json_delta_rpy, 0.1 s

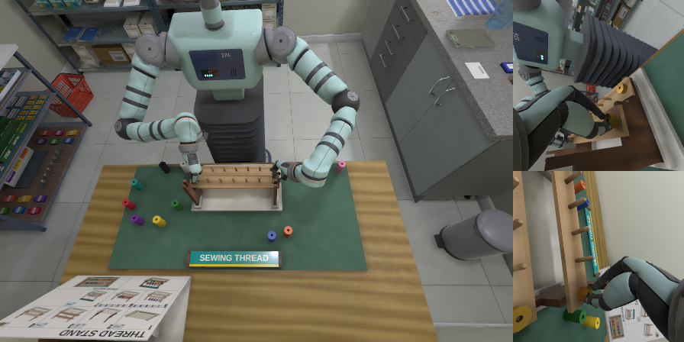R 447 -104 147, 24 -35 -91, 88 47 5, 4, tips 13 27 105, 13 50 105, 5 37 62. L 447 204 147, 16 -40 -90, 87 48 -6, 2, tips 14 -29 105, 13 -50 105, 5 -37 62. Base. Camera 830 178 913, -48 -5 -88, -1 100 -5

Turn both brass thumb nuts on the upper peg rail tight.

{"right": {"position": {"x": -1.1, "y": -0.5, "z": 0.5}, "rotation": {"roll": 0.1, "pitch": -0.1, "yaw": 9.2}, "grip": 0.01}, "left": {"position": {"x": -0.5, "y": -1.0, "z": 1.8}, "rotation": {"roll": 0.2, "pitch": -0.4, "yaw": 9.2}}}
